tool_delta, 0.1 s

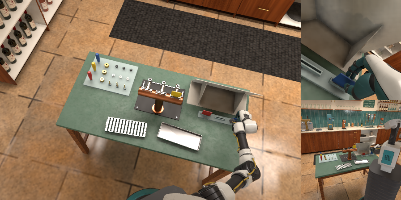R 671 1492 632, 2 99 11, 25 -11 96, 16, tips 15 31 124, 23 62 125, 6 63 125, -10 40 66, -21 39 60. Base. Camera 1552, 5 89 45, 100 -6 0

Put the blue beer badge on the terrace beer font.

R500499512500500500501t500500500m500500500r500500500l500500500 B500500500
